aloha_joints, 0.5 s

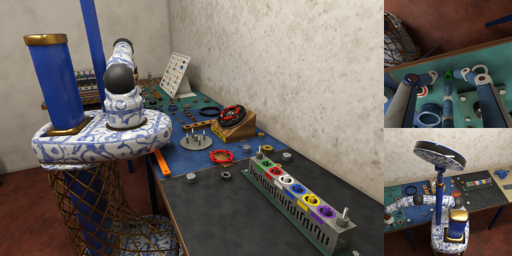R joints -100 70 -1 52 1 59 34, -48 611 29, 0 -1 -100, 42 91 -1, 25, tips 0 -21 146, 18 10 146, -18 10 146. Torso joints 578. Base. Camera 316 -828 509, 0 91 -41, 100 -1 -4
[-1.748, 1.219, -0.012, 0.907, 0.021, 1.025, 0.591, 0.18, 0.000, -0.021, 0.146, 0.018, 0.010, 0.146, -0.018, 0.010, 0.146, 0.578, 0.000, 0.000, 0.000]

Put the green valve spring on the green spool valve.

[-1.748, 1.232, -0.012, 0.904, 0.020, 1.011, 0.591, 0.10, 0.000, -0.016, 0.146, 0.014, 0.009, 0.145, -0.013, 0.008, 0.144, 0.578, 0.000, 0.000, 0.000]
